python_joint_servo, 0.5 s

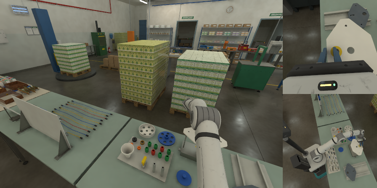R joints 4 59 59 -40 75 -61, 723 -191 203, -18 -61 -77, -95 30 -1, 20. Torso joints 599. Base. Camera 14 164 838, 87 14 -48, 15 -99 0
arm.servo_j([0.077, 1.037, 1.038, -0.703, 1.316, -1.065])
arm.gripper.move(0.020)
torso.move(0.599)
base.move(0.000, 0.000, 0.000)

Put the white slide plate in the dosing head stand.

arm.servo_j([0.055, 1.056, 1.023, -0.695, 1.330, -1.053])
arm.gripper.move(0.000)
